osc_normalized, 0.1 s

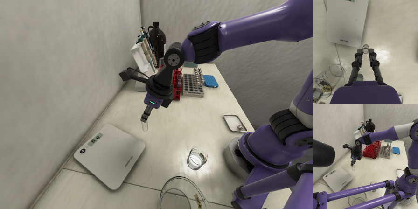R 281 249 152, 28 23 -93, 66 -75 0, 16. Camera 69 352 413, 61 -42 -67, -57 -82 0

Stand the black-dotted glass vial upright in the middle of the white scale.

[0.009, 0.145, -0.013, -0.002, -0.001, 0.063, 1.00]
